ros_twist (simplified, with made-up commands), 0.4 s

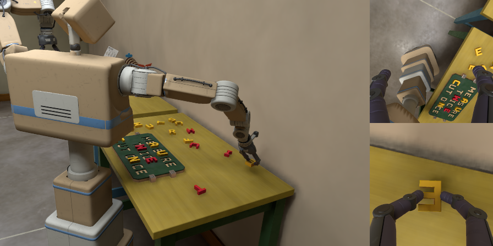R 366 -688 36, 48 -25 -84, -53 -84 -5, 24, tips 0 -20 145, 0 21 146. L 321 382 403, 0 0 -100, 95 -31 0, 126, tips 0 75 146, 0 -74 147. Base. Camera -952 -719 701, 90 26 -36, 29 -95 5

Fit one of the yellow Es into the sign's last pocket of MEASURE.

right_twist: {linear: {x: -0.049, y: 0.168, z: 0.023}, angular: {x: 0.90, y: 0.12, z: -1.35}}
right_gripper: {position: 0.009}
right_thumb: {thumb_x: 0.000, thumb_y: 0.000, thumb_z: 0.000}
right_index: {index_x: 0.000, index_y: 0.000, index_z: 0.000}
left_twist: {linear: {x: 0.000, y: 0.000, z: 0.000}, angular: {x: 0.00, y: 0.00, z: 0.00}}
left_gripper: {position: 0.126}
left_thumb: {thumb_x: 0.000, thumb_y: 0.000, thumb_z: 0.000}
left_index: {index_x: 0.000, index_y: 0.000, index_z: 0.000}
cmd_vel: {linear: {x: 0.000, y: 0.000}, angular: {z: 0.000}}
